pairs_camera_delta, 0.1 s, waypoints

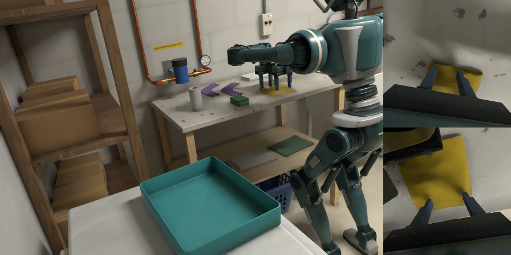R 503 -223 1626, 14 92 37, 92 -26 29, 71. L 429 -245 1708, 14 91 38, 92 -26 30, 46. Base. Camera 1390, -14 -92 -38

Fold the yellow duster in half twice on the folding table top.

R: position x=-43 y=-9 z=-23 rotation rx=+0.0 ry=+0.0 rz=-0.2 grip=-17 | L: position x=-22 y=-14 z=-18 rotation rx=-0.1 ry=+0.0 rz=-0.2 | base forward=+0 left=+0 turn_left=+0.0
